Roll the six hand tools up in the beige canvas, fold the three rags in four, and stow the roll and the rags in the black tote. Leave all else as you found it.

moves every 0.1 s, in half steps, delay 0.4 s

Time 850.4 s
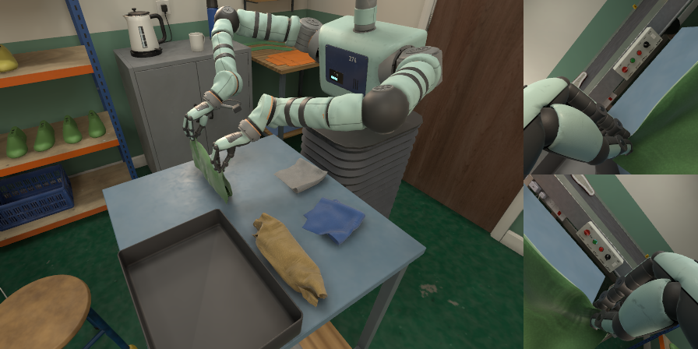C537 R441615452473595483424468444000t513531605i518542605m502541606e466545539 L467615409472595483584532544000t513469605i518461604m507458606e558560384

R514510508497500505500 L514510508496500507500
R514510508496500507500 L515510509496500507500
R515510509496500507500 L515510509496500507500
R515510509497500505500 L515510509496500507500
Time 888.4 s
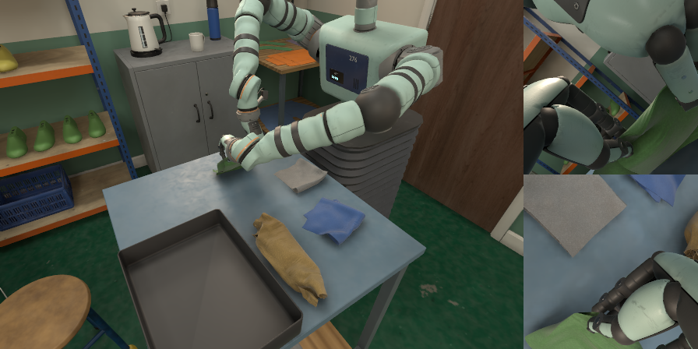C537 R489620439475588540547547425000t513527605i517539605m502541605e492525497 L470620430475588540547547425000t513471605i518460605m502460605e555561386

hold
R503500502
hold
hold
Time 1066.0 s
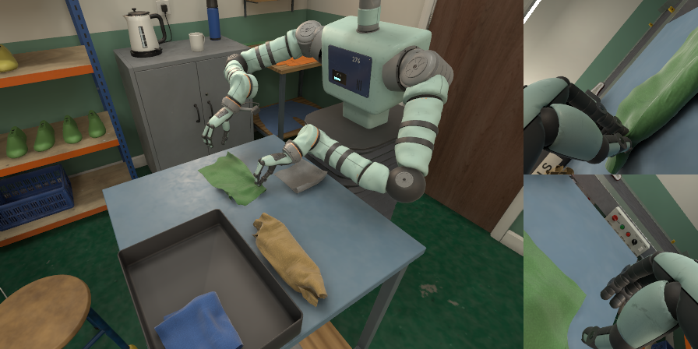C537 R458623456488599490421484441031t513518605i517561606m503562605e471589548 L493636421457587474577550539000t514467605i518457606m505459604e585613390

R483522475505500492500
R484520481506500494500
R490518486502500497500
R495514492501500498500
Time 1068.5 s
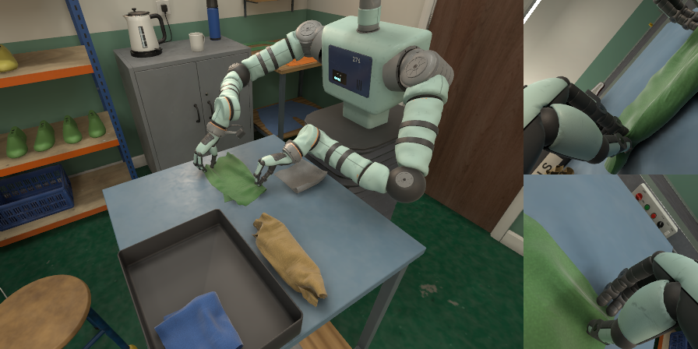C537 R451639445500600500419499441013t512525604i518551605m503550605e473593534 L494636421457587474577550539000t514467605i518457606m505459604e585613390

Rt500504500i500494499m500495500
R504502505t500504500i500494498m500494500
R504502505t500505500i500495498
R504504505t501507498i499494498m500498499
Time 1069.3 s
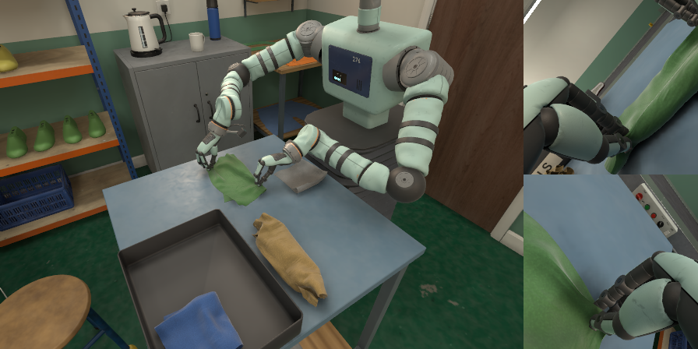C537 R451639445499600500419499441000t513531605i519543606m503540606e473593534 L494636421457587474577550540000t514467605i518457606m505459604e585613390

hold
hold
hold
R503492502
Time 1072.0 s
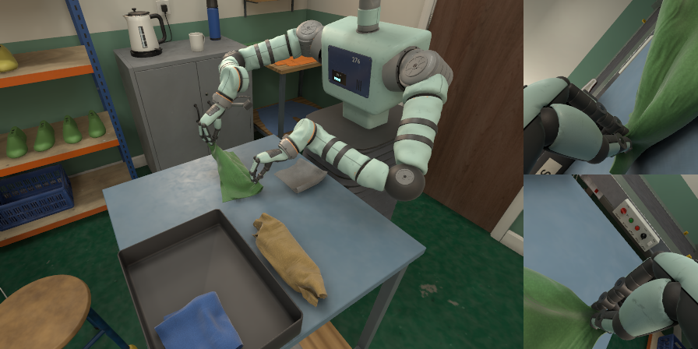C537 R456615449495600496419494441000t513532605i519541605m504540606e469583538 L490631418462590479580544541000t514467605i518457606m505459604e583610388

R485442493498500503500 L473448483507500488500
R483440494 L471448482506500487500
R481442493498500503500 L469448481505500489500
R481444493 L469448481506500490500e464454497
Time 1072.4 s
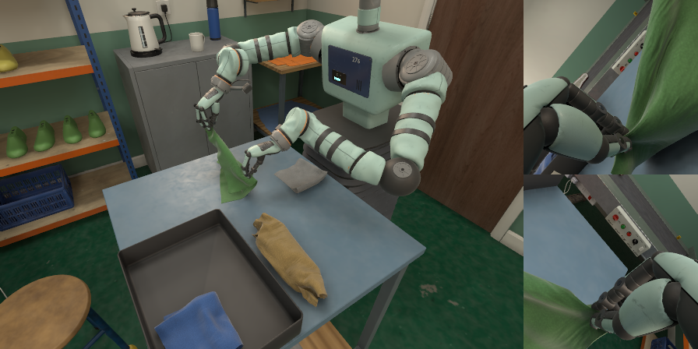C537 R454603449494600495420492441000t513532605i519541605m504540606e467576538 L486624415469594484583535543000t514467605i518457606m505459604e577604386

R482446491498500503500 L469450481505500492500
R482448491 L468452480504500490500
R482450491498502503500 L469454478504500490500
R485456490 L472458480504500493500
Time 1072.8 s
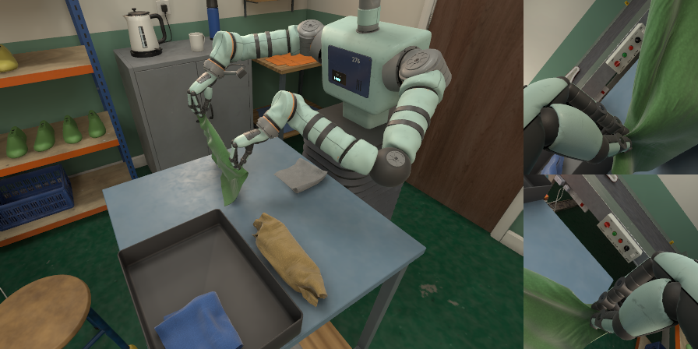C537 R450591447491599494420490441000t513532605i519541605m504540606e466570536 L479613411477597489586525544000t514467605i518457606m505459604e570596385

R488462493496500502500 L476462485503500495500
R492470495 L483472489
R495478497499500502500 L490482494501500498500
R500488500 L497490498
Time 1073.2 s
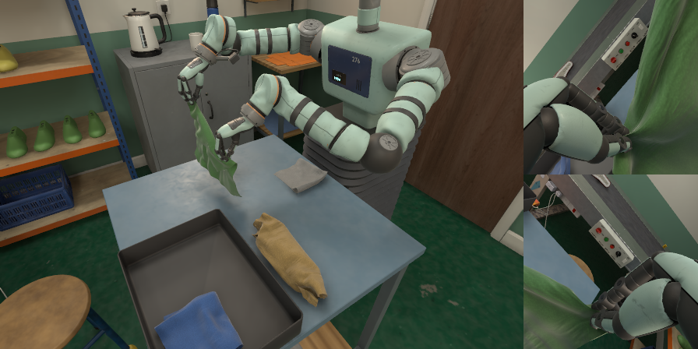C537 R446580445490599493420487442000t513532605i519541605m504540605e466564533 L472603407485599492588517545000t514467605i518457606m505459604e562587385

hold
hold
hold
hold
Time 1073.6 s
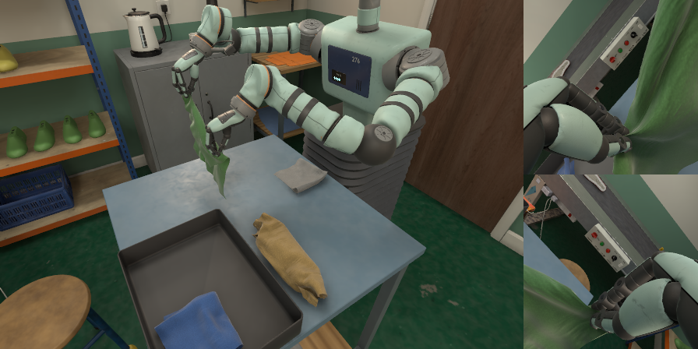C537 R443575443489599492420486442000t513532605i519541605m504540605e467561531 L468598405487599494588514545000t514467605i518457606m505459604e558582387

hold
R502496501
hold
hold
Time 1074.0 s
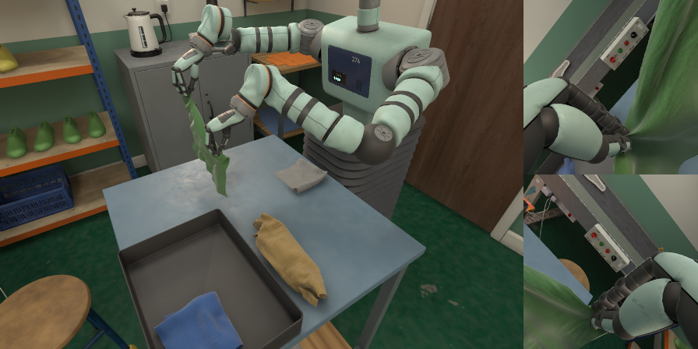C537 R443575443489599492420486442000t513532605i519541605m504540605e467561531 L468598405487599494588514545000t514467605i518457606m505459604e558582387

hold
hold
hold
hold
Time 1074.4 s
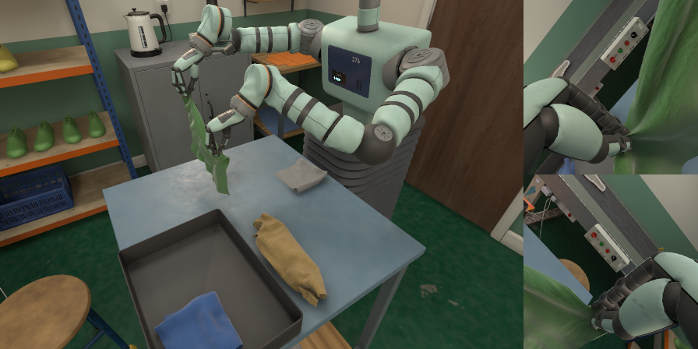C537 R443575443489599492420486442000t513532605i519541605m504540605e467561531 L468598405487599494588514545000t514467605i518457606m505459604e558582387

hold
hold
hold
hold
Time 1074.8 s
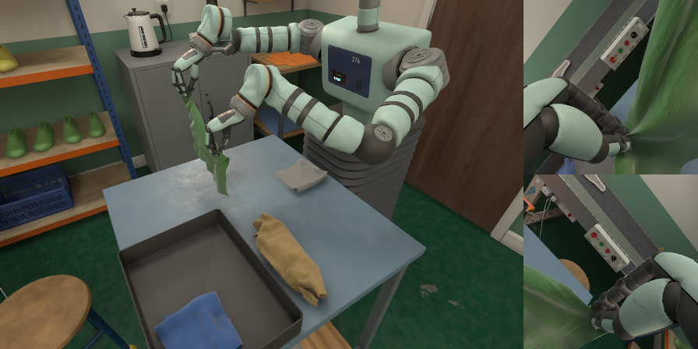C537 R443575443489599492420486442000t513532605i519541605m504540605e467561531 L468598405487599494588514545000t514467605i518457606m505459604e558582387

hold
hold
hold
hold
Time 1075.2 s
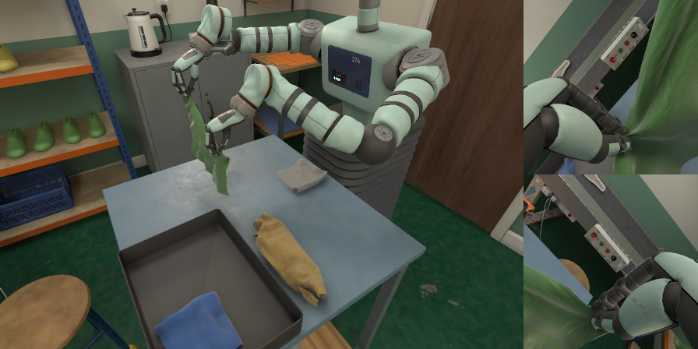C537 R443575443489599492420486442000t513532605i519541605m504540605e467561531 L468598405487599494588514545000t514467605i518457606m505459604e558582387

hold
hold
hold
hold
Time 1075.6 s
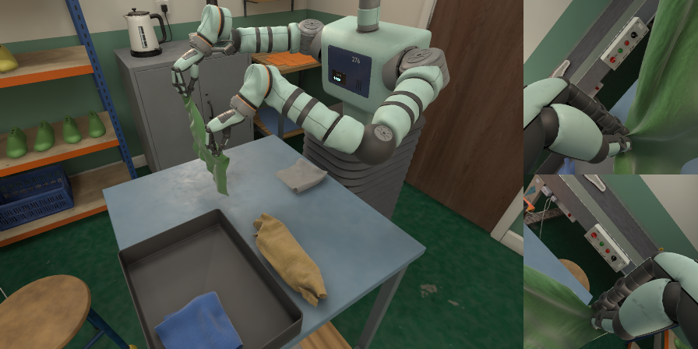C537 R443575443489599492420486442000t513532605i519541605m504540605e467561531 L468598405487599494588514545000t514467605i518457606m505459604e558582387

hold
hold
hold
hold
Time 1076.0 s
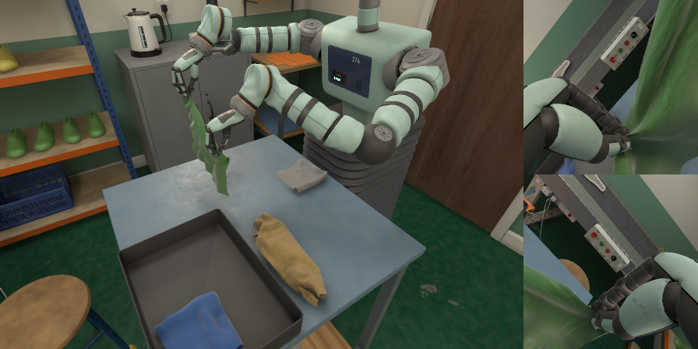C537 R443575443489599492420486442000t513532605i519541605m504540605e467561531 L468598405487599494588514545000t514467605i518457606m505459604e558582387

hold
hold
R475476484 L474476481
R459464475 L460464473
R520490513 L520492513
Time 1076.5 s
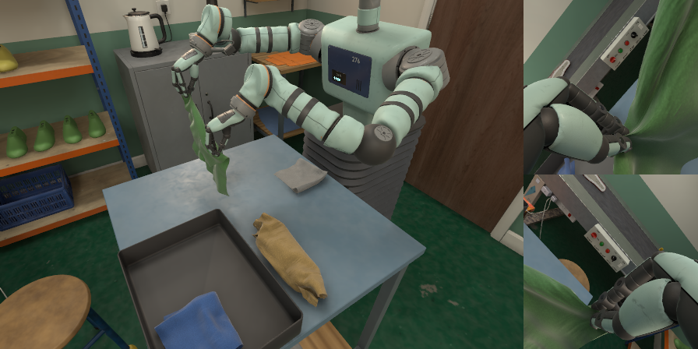C537 R443575443489599492420486442000t513532605i519541605m504540605e467561531 L468598405487599494588514545000t514467605i518457606m505459604e558582387

R578516549 L578518549
R519498514 L520498513
R444472465 L442474464
R486496492 L486496492
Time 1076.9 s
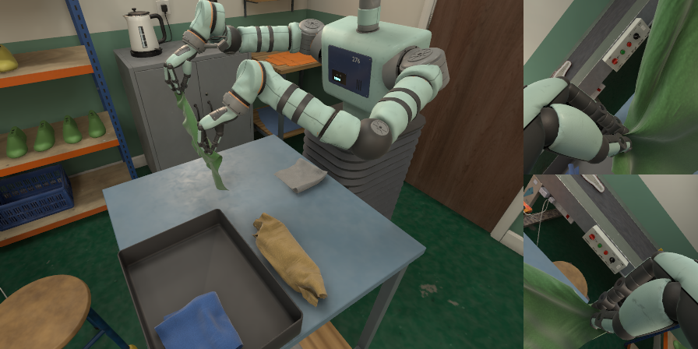C537 R439571440489599492420486442000t513532605i519541605m504540605e467559527 L463594401487599494588514545000t514467605i518457606m505459604e555579388

R561528538 L564526537
R534518521 L533518518
R468498480 L466502479
R466498479 L465500481
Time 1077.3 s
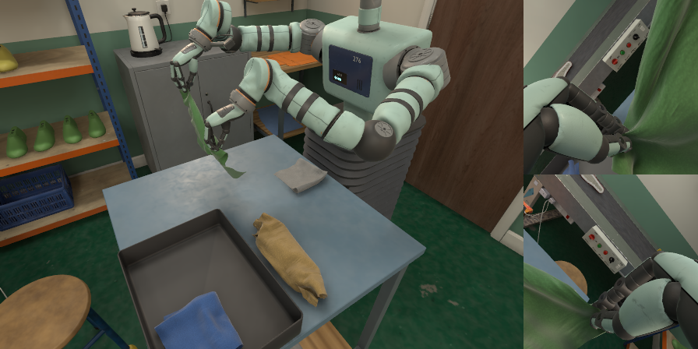C537 R441570442488599492420486442000t513532605i519541605m504540605e467559528 L465594403487599494588514545000t514467605i518457606m505459604e556579388

R498502499 L501502498
R514498508 L515498507
L510494506
hold
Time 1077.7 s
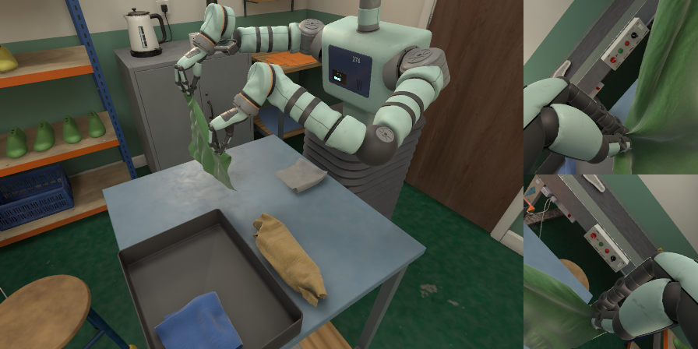C537 R443574443488599492420486442000t513532605i519541605m504540605e467561530 L468597405487599494588514545000t514467605i518457606m505459604e558582387

hold
hold
hold
hold
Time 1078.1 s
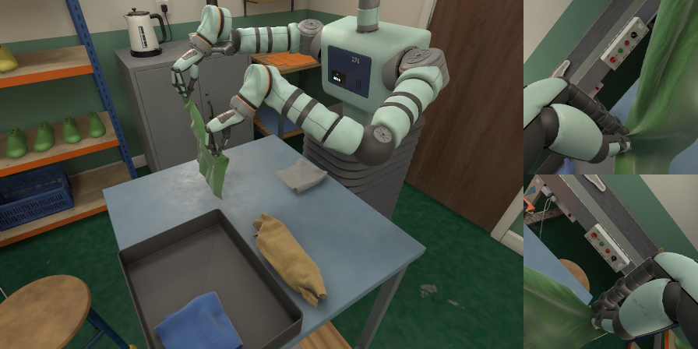C537 R443575443489599492420486442000t513532605i519541605m504540605e467561531 L468598404487599494588514545000t514467605i518457606m505459604e558582387

hold
hold
hold
hold
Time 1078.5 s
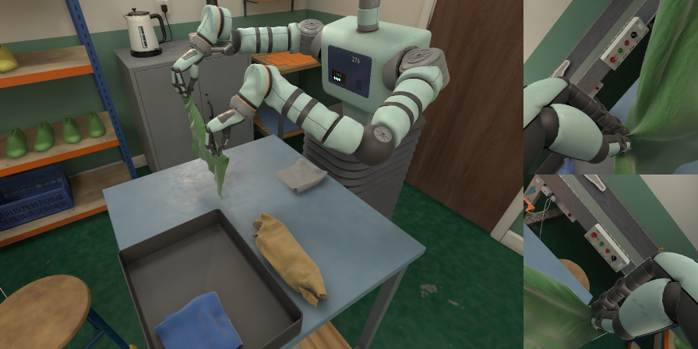C537 R443575443489599492420486442000t513532605i519541605m504540605e467561531 L468598404487599494588514545000t514467605i518457606m505459604e558582387

hold
hold
hold
hold
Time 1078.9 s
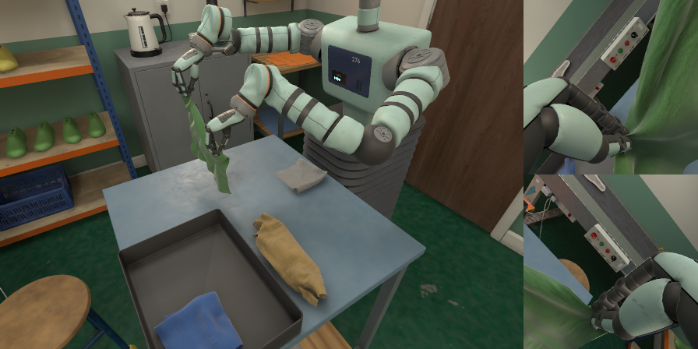C537 R443575443489599492420486442000t513532605i519541605m504540605e467561531 L468598405487599494588514545000t514467605i518457606m505459604e558582387

hold
hold
hold
hold
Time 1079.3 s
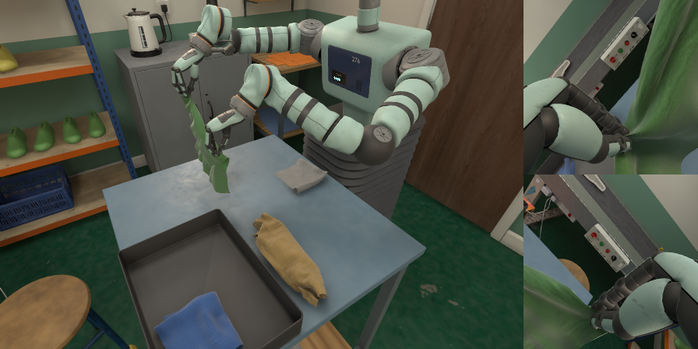C537 R443575443489599492420486442000t513532605i519541605m504540605e467561531 L468598405487599494588514545000t514467605i518457606m505459604e558582387

hold
hold
hold
hold
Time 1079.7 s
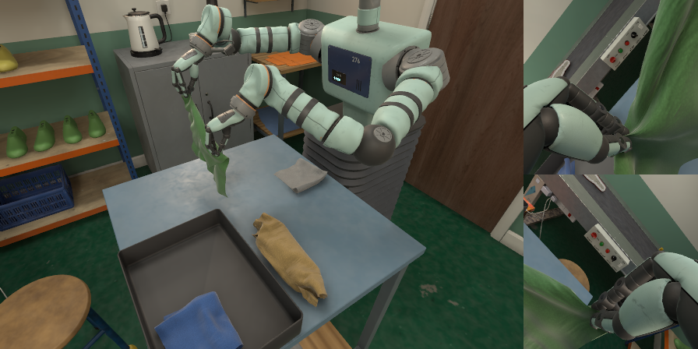C537 R443575443489599492420486442000t513532605i519541605m504540605e467561531 L468598404487599494588514545000t514467605i518457606m505459604e558582387

hold
hold
hold
hold
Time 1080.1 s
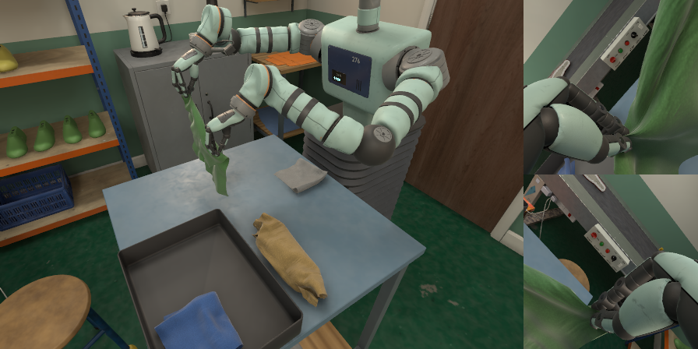C537 R443575443489599492420486442000t513532605i519541605m504540605e467561531 L468598405487599494588514545000t514467605i518457606m505459604e558582387

hold
hold
hold
hold
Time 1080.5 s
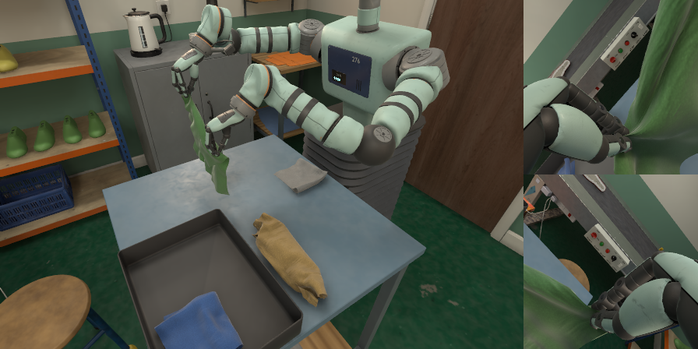C537 R443575443489599492420486442000t513532605i519541605m504540605e467561531 L468598405487599494588514545000t514467605i518457606m505459604e558582387

hold
hold
hold
hold
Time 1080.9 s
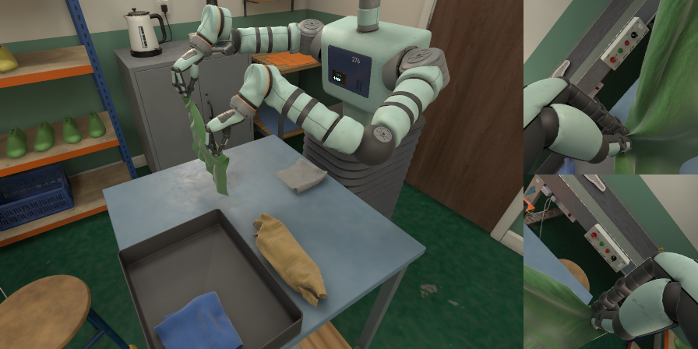C537 R443575443489599492420486442000t513532605i519541605m504540605e467561531 L468598405487599494588514545000t514467605i518457606m505459604e558582387

R502504501 L503506499
R500516500 L500516500
R500526500 L498526499
R502530501 L500532500
R507530504 L507532504498500503500
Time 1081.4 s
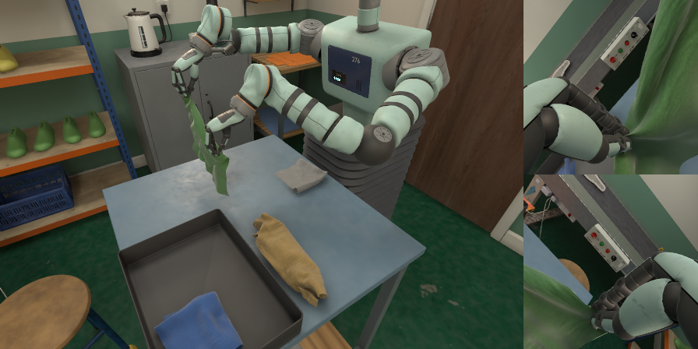C537 R443575443489599492420486442000t513532605i519541605m504540605e467561531 L468598404487599494588514545000t514467605i518457606m505459604e558582387

R514530508 L516530508497500505500
R521528515499500502500 L525528513496500507500
R529526518 L529528518494500510500
R531526519499500502500 L531526519494500510500e528524494
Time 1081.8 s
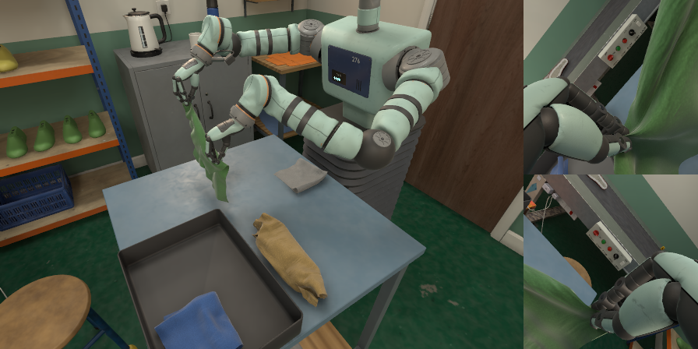C537 R443583443489599492420486442000t513532605i519541605m504540605e467566532 L468606404486599493588515545000t514467605i518457606m505459604e560587387

R529526518499500502500 L532526517495500508500
R529526518499500502500 L531528519496500510500
R529526518 L531528519495500511500
R529524518499500502500 L530526516494500510500
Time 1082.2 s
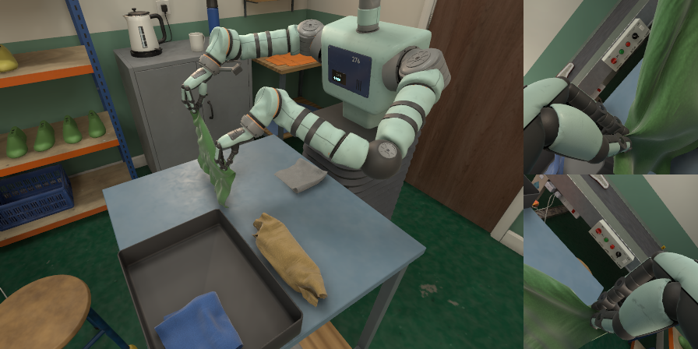C537 R448589446488599491420485442000t513532605i519541605m504540605e467569535 L472612407480598490587522544000t514467605i518457606m505459604e564592387

R531524519 L530526516495500508500
R529524518 L529526518495500508500
R527524517500500500500 L527522517495500508500
R527522517499500502500 L525522516496500507500
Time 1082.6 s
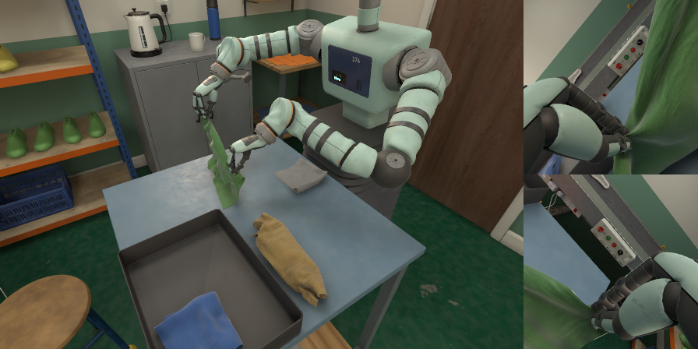C537 R454595450486599490420483442000t513532605i519541605m504540605e467573540 L478618411473595486585530543000t514467605i518457606m505459604e570598386

R527522517 L525524516496500507500
R527520517 L525524516497500508500e522516502
R527520517499500502500 L527522517497500508500e521514501
R527522517 L527522514496500507500
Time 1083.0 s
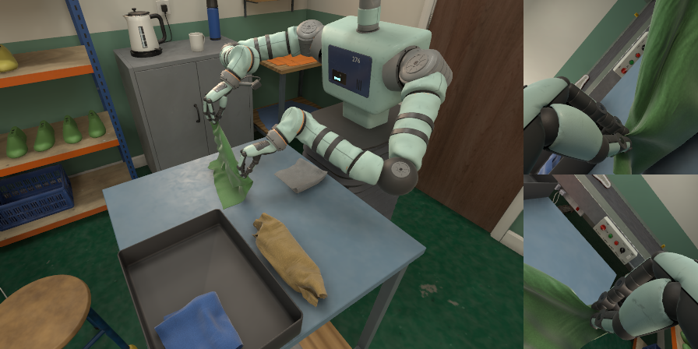C537 R460601454485598489420482442000t513532605i519541605m504540605e467576543 L484624415467593483583537542000t514467605i518457606m505459604e576604387

R527522517 L527522514496500507500
R527520517499500502500 L525522516496500507500
R527520517 L525522516496500507500
R522516514 L520516513497500505500
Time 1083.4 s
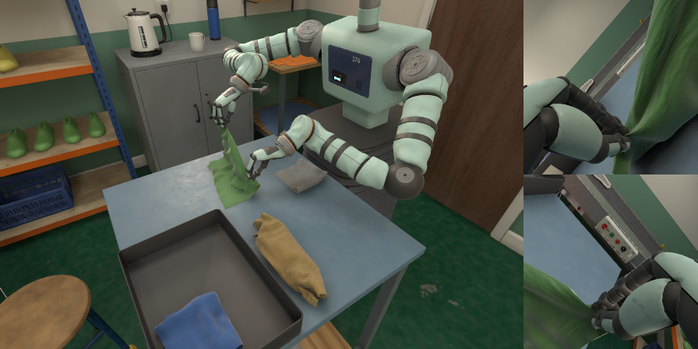C537 R465607457484598488421480443000t513532605i519541605m504540605e468580546 L489630418461590481580543541000t514467605i518457606m505459604e582608387

R515512510 L514510508498500503500
R508504505 L508506505
hold
hold
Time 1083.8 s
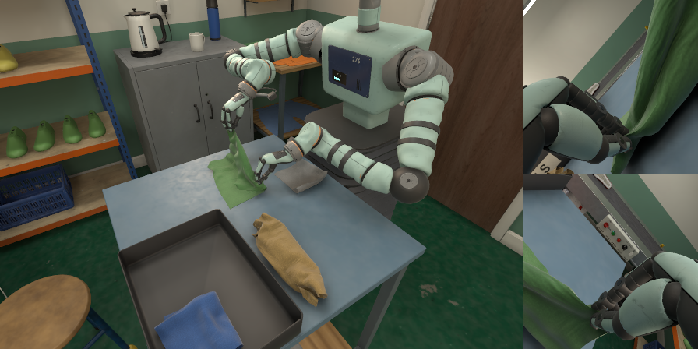C537 R471612461483598488421479443000t513532605i519541605m504540605e469584548 L495635421457587478578549539000t514467605i518457606m505459604e587613389

hold
R507502504499500502500
R514508508497500505500
R520516513494500506500
